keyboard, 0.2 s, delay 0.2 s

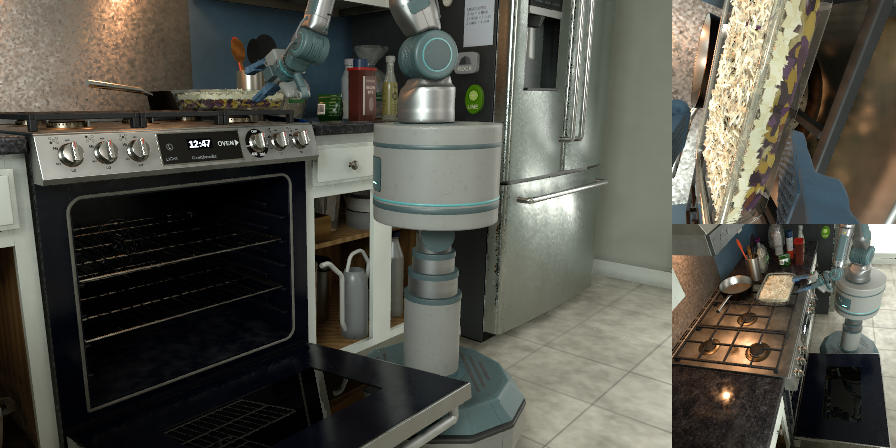R -217 -21 1632, -62 47 63, 32 88 -34, 65. Camera 704, 0 21 98, 100 1 0

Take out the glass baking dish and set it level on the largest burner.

> d2 r23 s24
